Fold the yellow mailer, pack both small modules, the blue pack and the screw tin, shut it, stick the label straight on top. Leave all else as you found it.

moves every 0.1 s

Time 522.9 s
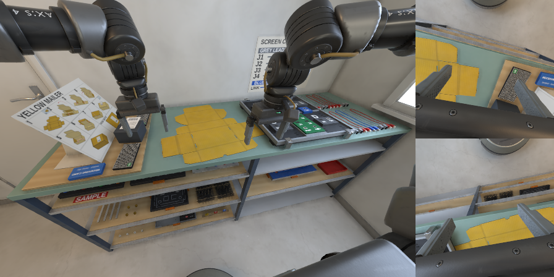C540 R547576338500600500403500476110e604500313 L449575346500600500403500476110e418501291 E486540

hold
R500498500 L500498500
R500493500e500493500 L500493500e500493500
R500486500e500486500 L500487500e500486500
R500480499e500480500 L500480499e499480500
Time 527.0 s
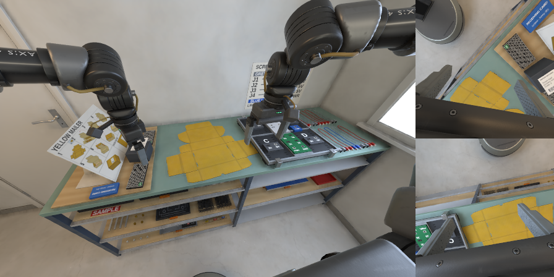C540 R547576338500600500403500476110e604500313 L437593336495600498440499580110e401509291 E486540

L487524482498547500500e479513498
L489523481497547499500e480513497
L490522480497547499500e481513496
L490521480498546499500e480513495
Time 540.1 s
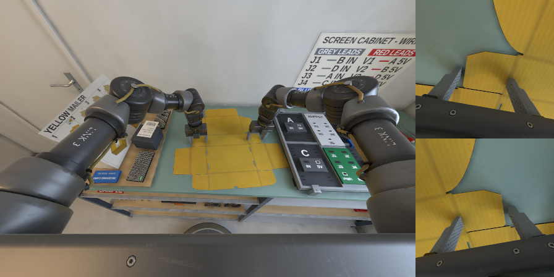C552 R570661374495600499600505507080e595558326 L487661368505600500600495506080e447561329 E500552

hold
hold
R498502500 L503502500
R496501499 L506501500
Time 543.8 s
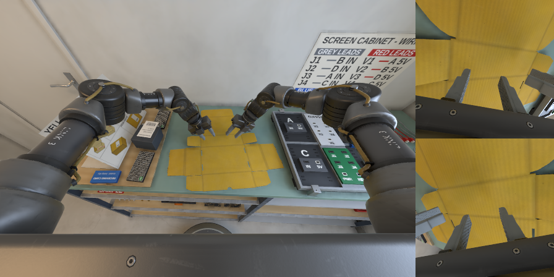C552 R532651371453588496588548506050e596562325 L504651369547588503588453506050e428562329 E500552

R489520499 L511519501500499495500
R492518499 L508518500
R495511499 L504512500
L501505500501500500500
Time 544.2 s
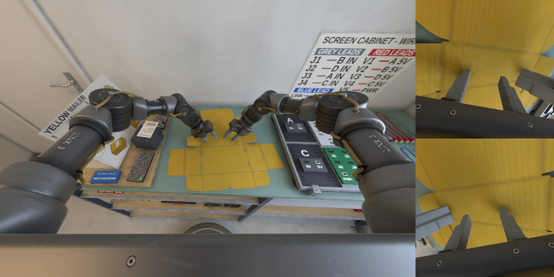C552 R529657370450587496586550506050e594567324 L506657369550587503586450507050e430568328 E500552

R500500500
hold
hold
R501489500 L498488500
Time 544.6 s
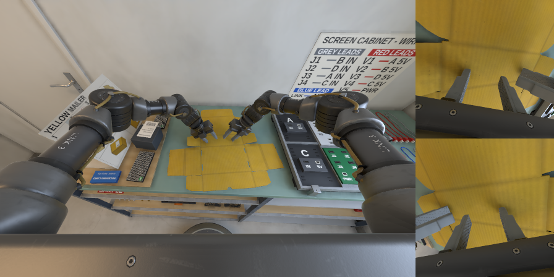C552 R529657370450587497586550506050e594567325 L506657369550587504586450506050e430569328 E500552

R503478500 L495476500
R506467501500500495500e504472502 L492467500500500505500
R510465500501500490505e500464503 L490464499499500510505
R513463501501500486500 L488463498499501514500
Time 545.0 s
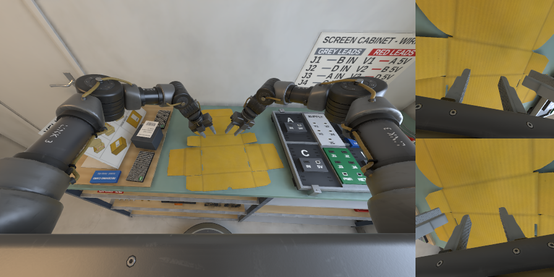C552 R532646371456590497589544506050e596558325 L504645369544590504589456506050e428559329 E500552

R520467499501500484514 L482467496498500516514e515458502
R531478491501500484500 L471478487498500516500e503463500
R544492481501500485508 L459491475499500515508
R551500474500500487500 L453499467499500513500
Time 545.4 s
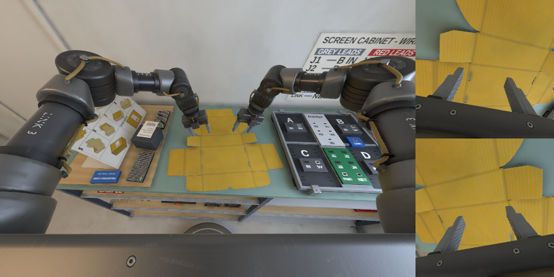C552 R546637366477597499597523507072e598546324 L490637362523597502597477507072e428545329 E500552

R551500473500500487508 L453500466499500513508
R551500473500500487500 L453500466499500513500
R551502473501500488500 L452501467499500512500
R551512473500500492500 L452511466499500508500
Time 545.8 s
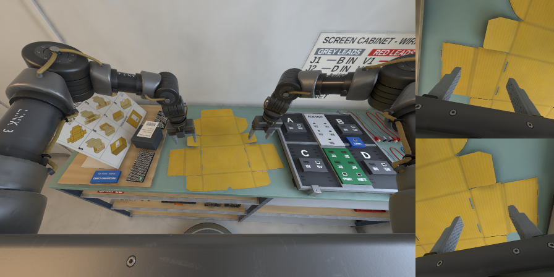C552 R566638355493600500600507507080e610542319 L472637349507600501599493507080e418541327 E500552

R549522474 L454522467
R544533477e531516481 L459533470
R537538481e525519483 L466538476e473522493
R522539488e513522492 L479539485
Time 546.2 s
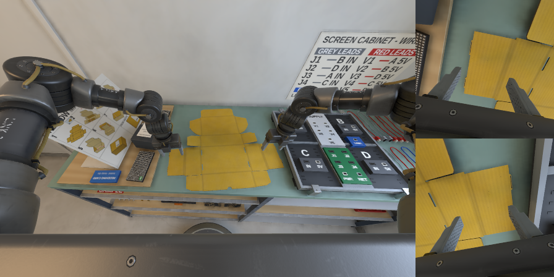C552 R583650347495600499600505507080e622547312 L457650338505600501600495507080e404547324 E500552

R508533495 L492534494
R501522499 L499522499
L500509501
hold
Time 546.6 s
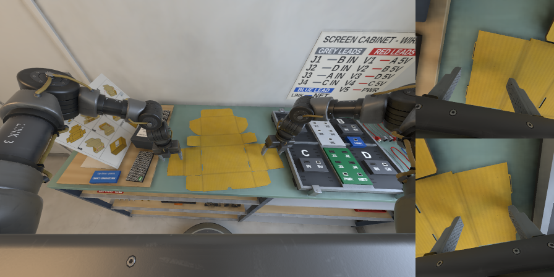C552 R584657346495600499600505507080e623552311 L456657337505600501600495507080e403553324 E500552

hold
hold
hold
R507503501500499500500 L508503500499500500500
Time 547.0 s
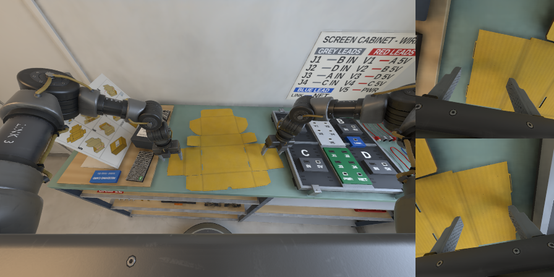C552 R584657346495600499600505507080e623552311 L456657337505600501600495507080e403553324 E500552

R513506502 L514506499
R512510501 L513509498
R505510500 L506509499
R499508500 L502508499
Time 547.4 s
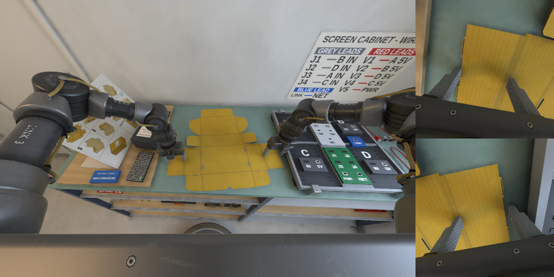C552 R587661347495600499600505508080e623554311 L460660337505600500600495507080e407555325 E500552

R496503500501500500500 L502505500
R494502500 L504503501
R493501500 L506503501500500500500
L506503501
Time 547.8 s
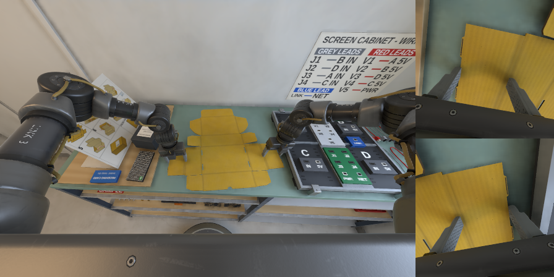C552 R586661347496600500600504508080e623555311 L461660337504600500600496507080e409556326 E500552

L505502501
R496497500 L502499500
R496493500 L502494500
R496487500 L502489501
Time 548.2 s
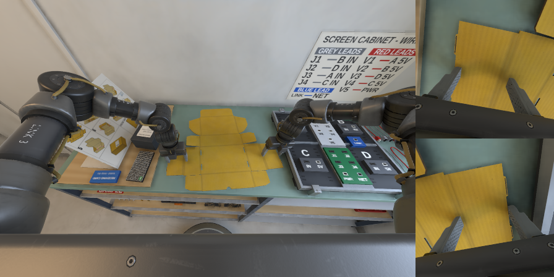C552 R585660346495600500600505508080e623554311 L462659337504600500600496507080e410556326 E500552

R497484500 L503484501
R496482499 L505482500
R495483499 L506482500
R495488500 L505488500
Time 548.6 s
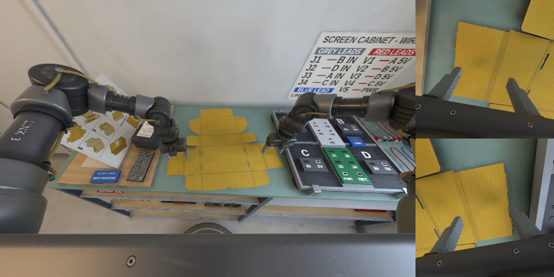C552 R583653347495600500600505508080e624551311 L464652338505600500600495507080e410551326 E500552

hold
hold
hold
R506508500e501502500 L494508500
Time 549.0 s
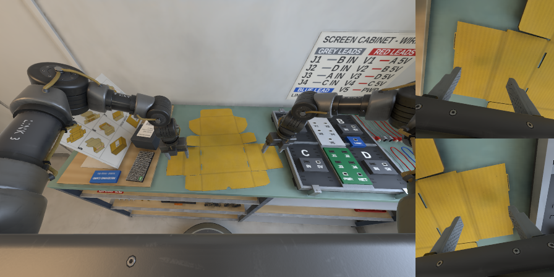C552 R583653347495600500600505508080e624550311 L464652337505600500600495507080e410550326 E500552

R511515499e502506500 L489515499
R512517500 L487517498
R510514500 L490514499
R506512500 L494512499
